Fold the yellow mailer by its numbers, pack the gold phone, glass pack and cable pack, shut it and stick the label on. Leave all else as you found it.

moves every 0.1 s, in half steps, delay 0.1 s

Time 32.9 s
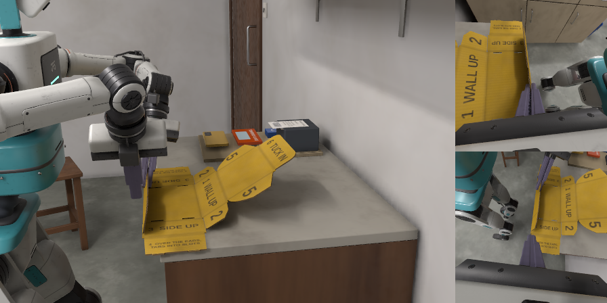C518 R453598483493587549599500515000e397543405 L448616542495586449402486485003e427556648

R452542548 L492502499504500472500e497482507
R469526531 L494502500503500482500
L498502499
hold
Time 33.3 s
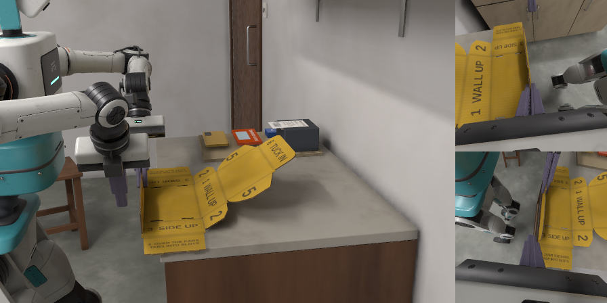C518 R446603490493587550599500514000e395543405 L446616542508587451401501485003e427553649

hold
hold
R500524517
R503546531
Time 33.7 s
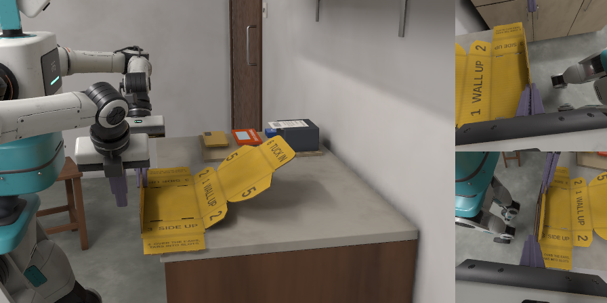C518 R446607492493586550599500515000e397543405 L446616542508587450401500485003e427554649

R514550531
R530542522
R544532512
R557520508
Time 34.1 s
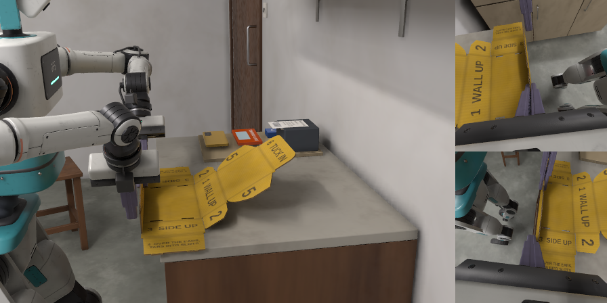C518 R452615496492586550599500515000e406549408 L446616542508587450401500485003e427554649

R559510520e556518521
R553502535
R542500548
R526500557
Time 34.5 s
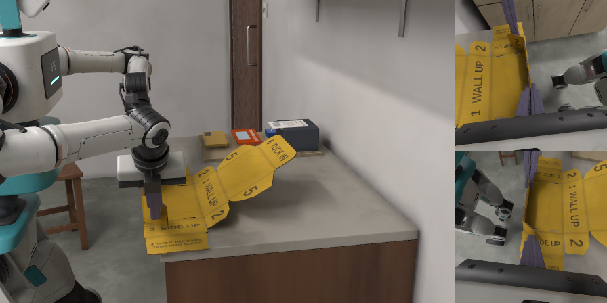C518 R463616505492587550599500515000e419553413 L447616542508587451401500484003e427553649

R508498563
R491498563
R472500558
R461500547
